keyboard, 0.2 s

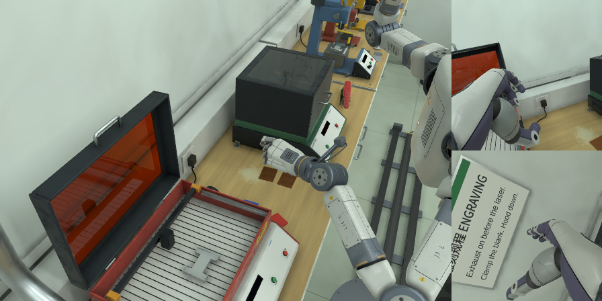R 334 263 1314, -97 -16 -20, -23 20 95, 96, tips 15 -12 123, 21 106 124, 4 106 125, -13 107 122, -28 104 102. L 140 727 874, -18 71 68, 78 53 -34, 41, tips 16 -9 116, 15 -84 117, 6 -44 74, -10 -40 66, -21 -39 59. Base. Camera 1078, 0 63 77, 100 0 0

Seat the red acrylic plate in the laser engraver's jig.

L> d6 f40 w16 k6 e2 j5
